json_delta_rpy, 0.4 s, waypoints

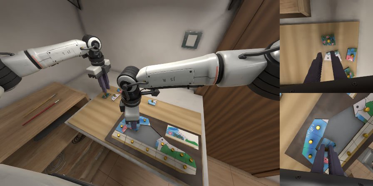R 368 104 53, 0 0 -100, -95 -30 0, 11. L 535 331 95, 1 0 -100, 100 -8 1, 24. Base. Camera 151 20 463, 72 18 -67, 24 -97 0

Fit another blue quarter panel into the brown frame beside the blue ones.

{"right": {"position": {"x": 4.9, "y": 3.1, "z": -7.7}, "rotation": {"roll": 0.0, "pitch": 0.0, "yaw": -3.1}, "grip": 0.00}, "left": {"position": {"x": 0.0, "y": 0.1, "z": -0.1}, "rotation": {"roll": -0.1, "pitch": 0.0, "yaw": 0.0}}}
